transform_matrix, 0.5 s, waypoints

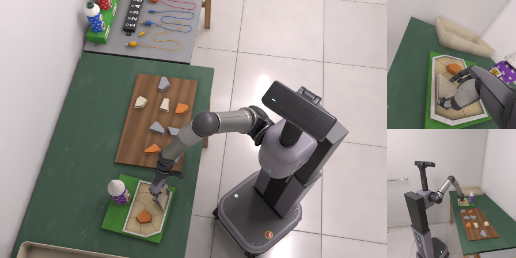R 512 -194 966, -2 35 -94, 100 5 0, 29, tips 12 11 104, 12 67 105, 5 38 53, -8 36 47. Base. Camera 700 300 2614, -26 -37 -89, -80 60 -1
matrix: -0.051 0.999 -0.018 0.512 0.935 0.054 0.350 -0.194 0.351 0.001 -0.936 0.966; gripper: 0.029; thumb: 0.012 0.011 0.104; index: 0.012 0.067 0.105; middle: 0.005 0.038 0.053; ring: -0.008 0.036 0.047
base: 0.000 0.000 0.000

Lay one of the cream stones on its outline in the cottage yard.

matrix: -0.052 0.999 -0.018 0.514 0.935 0.055 0.350 -0.193 0.351 0.001 -0.936 0.949; gripper: 0.014; thumb: 0.012 0.019 0.103; index: 0.013 0.058 0.104
base: 0.000 0.000 0.001
